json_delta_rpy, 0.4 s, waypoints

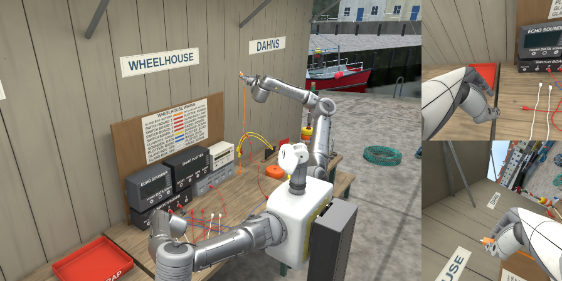R 636 -432 849, 98 0 21, 0 -100 0, 1, tips 17 39 133, 17 63 135, 7 49 67, -11 47 60. L 495 348 252, 18 -39 -90, -91 -42 0, 18, tips 15 -27 134, 16 -76 136, 7 -47 80, -11 -43 71. Base. Camera -372 992 1168, 62 -69 -38, -75 -66 -3

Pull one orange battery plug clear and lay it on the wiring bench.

{"right": {"position": {"x": 1.0, "y": 0.6, "z": 0.1}, "grip": 0.00, "thumb": {"thumb_x": 5.0, "thumb_y": 36.0, "thumb_z": -18.0}, "index": {"index_x": 7.8, "index_y": -36.9, "index_z": -22.0}, "middle": {"middle_x": 0.0, "middle_y": 0.1, "middle_z": 0.0}, "ring": {"ring_x": 0.0, "ring_y": -0.4, "ring_z": 0.4}}, "left": {"position": {"x": 0.3, "y": 0.1, "z": -0.2}, "grip": 0.18, "thumb": {"thumb_x": -0.1, "thumb_y": -0.1, "thumb_z": 0.0}, "index": {"index_x": 0.1, "index_y": -0.2, "index_z": -0.2}, "middle": {"middle_x": 0.0, "middle_y": 0.0, "middle_z": 0.1}, "ring": {"ring_x": 0.0, "ring_y": 0.0, "ring_z": 0.1}}, "base": {"forward": -0.1, "left": 0.0, "turn_left": 0.0}}
